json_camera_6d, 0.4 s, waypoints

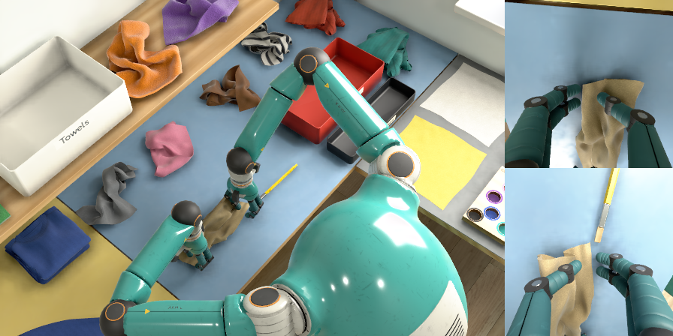R -24 115 1863, 3 57 82, 88 37 -29, 20, tips 0 -19 146, 12 18 146, -12 18 146. L -155 244 1779, 2 55 83, -76 -53 37, 24, tips 0 21 146, 12 -20 147, -12 -20 147. Base. Camera 1614, -4 -57 -82
{"right": {"position": [-0.024, 0.115, 1.863], "rotation": [0.473, -0.732, 0.490, 0.881, 0.373, -0.291], "gripper": 0.020, "thumb": [0.000, -0.019, 0.146], "index": [0.012, 0.018, 0.146], "middle": [-0.012, 0.018, 0.146]}, "left": {"position": [-0.155, 0.244, 1.779], "rotation": [-0.650, 0.640, -0.409, -0.760, -0.534, 0.371], "gripper": 0.024, "thumb": [0.000, 0.021, 0.146], "index": [0.012, -0.020, 0.147], "middle": [-0.012, -0.020, 0.147]}, "base": [0.000, 0.000, 0.000]}

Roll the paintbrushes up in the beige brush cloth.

{"right": {"position": [-0.024, 0.118, 1.867], "rotation": [0.472, -0.732, 0.491, 0.881, 0.374, -0.291], "gripper": 0.020, "thumb": [0.000, -0.019, 0.146], "index": [0.012, 0.019, 0.147], "middle": [-0.012, 0.019, 0.147]}, "left": {"position": [-0.155, 0.246, 1.782], "rotation": [-0.650, 0.640, -0.409, -0.759, -0.534, 0.372], "gripper": 0.024, "thumb": [0.000, 0.021, 0.146], "index": [0.012, -0.020, 0.147], "middle": [-0.012, -0.020, 0.147]}, "base": [0.000, 0.000, 0.000]}
